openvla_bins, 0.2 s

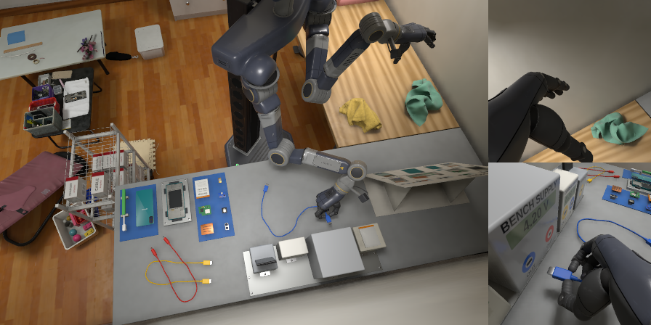R 337 224 1112, 12 78 62, -97 22 -9, 5, tips 18 32 107, 18 60 108, 7 45 63, -10 43 56, -22 42 50. L 607 -394 974, 50 28 82, -84 36 40, 96, tips 15 12 123, 21 -106 124, 4 -106 125, -13 -107 122, -28 -104 102. Base. Camera 1157, -1 -41 -91

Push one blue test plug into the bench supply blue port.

130 131 128 128 132 136 0 128 128 128 128 128 128 128 128 128 128 128 128 128 128 128 128 128 128 128 128 128 255 128 128 128 128 128 128 128 128 128 128 128 128 128 128 128 128 128 128
